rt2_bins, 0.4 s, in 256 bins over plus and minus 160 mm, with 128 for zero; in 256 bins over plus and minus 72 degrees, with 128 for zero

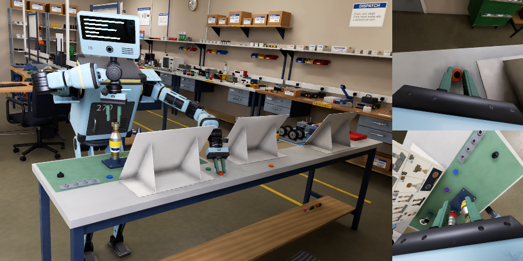R 502 -157 1090, 1 0 -100, -59 -80 -1, 36. L 735 325 842, 65 -22 -73, -31 -95 1, 24. Base. Camera 1871 -722 1438, -77 59 -25, 59 81 9

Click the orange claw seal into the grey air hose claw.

0 128 128 128 128 128 128 171 116 127 162 128 128 128 255 128 128 128
